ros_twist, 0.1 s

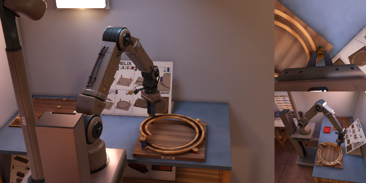R 557 -168 82, -1 1 -100, 72 69 0, 23. Base. Camera -1141 -486 1039, 88 20 -44, 20 -98 -5

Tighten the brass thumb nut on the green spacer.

twist: {linear: {x: 0.000, y: 0.000, z: 0.000}, angular: {x: 0.01, y: 0.00, z: -2.03}}
gripper: {position: 0.018}
cmd_vel: {linear: {x: 0.000, y: 0.000}, angular: {z: 0.00}}
